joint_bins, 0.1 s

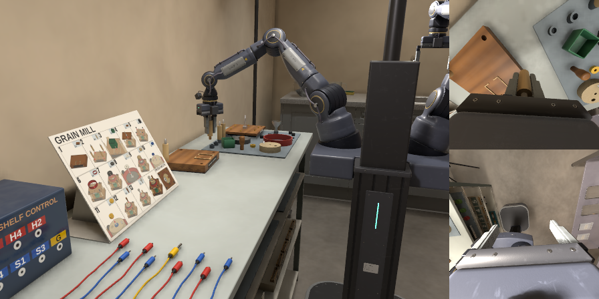R joints -7 9 16 84 -21 95 23, 403 -189 400, 0 0 -100, 0 -100 0, 110. L joints 54 33 -54 80 34 61 -57, 76 695 121, 0 0 -100, 81 -59 0, 23. Torso joints 590. Base. Camera -1403 82 474, 90 33 -27, 35 -94 0

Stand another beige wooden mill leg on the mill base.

128 128 128 128 128 128 128 255 138 125 129 132 129 128 116 26 128 128 128 128
